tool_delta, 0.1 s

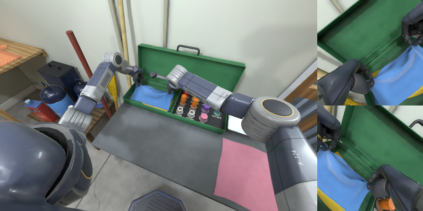R 62 518 523, -10 99 2, 21 0 98, 0, tips 16 49 121, 15 64 124, 6 45 63, -11 43 56, -22 42 51. L -112 517 600, 8 99 -6, -53 0 -85, 0, tips 14 -40 123, 16 -55 124, 6 -45 62, -11 -43 56, -22 -42 51. Base. Head 22 50. Camera 588, 0 77 64, 100 0 0

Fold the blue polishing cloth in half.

R496513519499500500500t502514493i503481493m500499501r500500500l500500500 L496487519500500500500t504480492i504521490m500500500r500500500l501500500 B500500500
